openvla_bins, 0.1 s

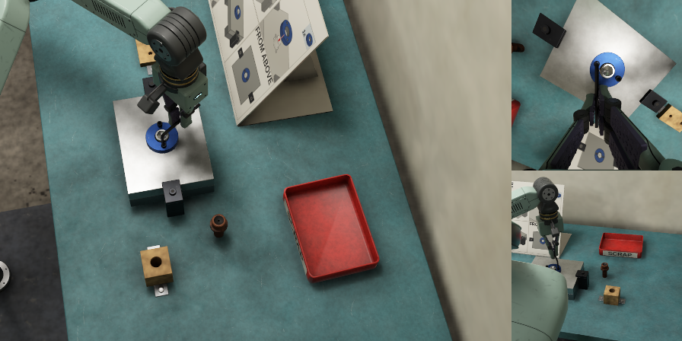R -130 -96 1522, -4 44 90, -71 -64 29, 4. Base. Camera 1443, 4 -44 -90

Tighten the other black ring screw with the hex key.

126 126 127 128 124 119 0 128 128 128
